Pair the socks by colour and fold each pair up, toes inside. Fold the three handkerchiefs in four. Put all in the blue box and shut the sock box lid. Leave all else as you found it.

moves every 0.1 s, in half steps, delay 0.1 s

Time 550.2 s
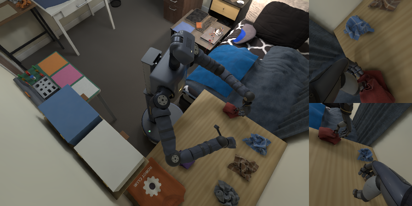C565 R619800309500600500598500521045t515517625i521577626m504577625r487578622l472579609e521744275 L665819376473593525432463563032t515476624i521429626m504429626r487432622l472428610e623773449

L504502495t500502500i500499500r500496500
L505500494l500499500
L505498494t500502500i500498500m500498500r500496500l500497500
L509498492498500499500
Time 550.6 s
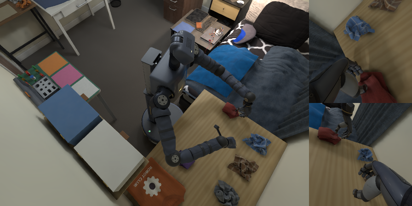C565 R619800309500600500598500521045t515517625i521577626m504577625r487578622l472579609e521744275 L666820375473593525432463563037t515479624i521428626m504427625r487427622l473425609e623772447

L515496486497500497500l500498500
L517492483495500496500
L517488480494500495500
L516484482492502491500
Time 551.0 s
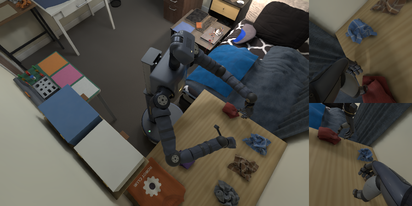C565 R619800309500600500598500521045t515517625i521577626m504577625r487578622l472579609e521744275 L669819371475594523431466564040t515480624i521426625m504426625r487425622l473423609e623771445

L513478482491502489500
L507470485489502488500
L503462484488504487500e507494516
L498462487488506487500
